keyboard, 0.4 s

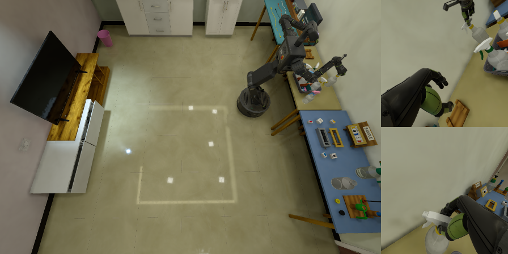R 1787 1437 1275, 47 88 7, 50 -20 -84, 15, tips 14 28 124, 24 58 126, 7 59 125, -10 42 56, -22 42 51. L 1569 1420 1730, 40 91 3, -80 34 49, 41, tips 15 -18 124, 24 -75 125, 6 -75 125, -10 -40 66, -21 -39 60. Base. Camera 2482, 2 93 38, 100 -2 0

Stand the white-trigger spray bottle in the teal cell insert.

R> a54 r9 w69 i1 q7 x15
